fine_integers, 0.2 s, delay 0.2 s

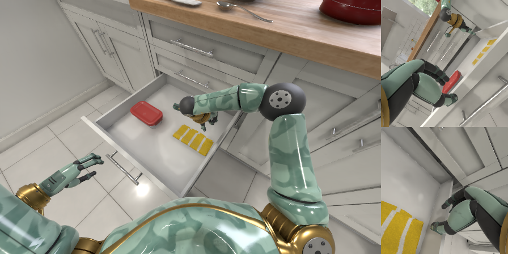R 417 -134 596, -10 -6 -99, 49 -87 1, 22, tips 12 15 105, 13 63 105, 5 37 62. L 292 265 631, 46 -26 -85, -60 61 -52, 30, tips 13 -18 104, 17 -60 105, 4 -61 105. Camera 125 -9 1041, 55 -9 -83, -15 -99 0
41741,-13361,59550,29968,7915,-1740,2228,1233,1522,10470,1284,6315,10524,477,3706,6195,29162,26502,63149,-10880,25134,-6281,3003,1296,-1803,10425,1738,-6033,10541,363,-6099,10514

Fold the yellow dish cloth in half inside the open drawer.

41690,-11461,61857,29981,7922,-1761,2235,1240,1514,10472,1274,6318,10520,469,3708,6208,29168,26495,63153,-10876,25137,-6268,3042,1283,-1809,10428,1774,-6050,10462,282,-6095,10495
